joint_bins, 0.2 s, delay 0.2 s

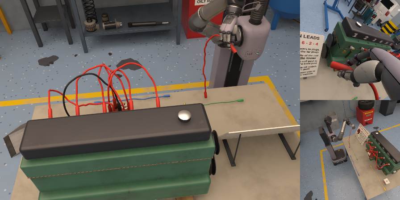R joints 150 51 83 78 -97 -111 67, 451 -292 454, 20 13 -97, 68 -73 4, 0, tips 19 33 106, 19 55 107, 5 28 62, -8 28 83. Torso joints 581. Base. Camera 1334 -678 1102, -69 4 -72, 10 99 -4

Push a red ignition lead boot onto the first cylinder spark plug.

130 118 116 126 107 134 125 0 128 128 128 128 128 128 128 128 128 128 128 128 128 128 128 128
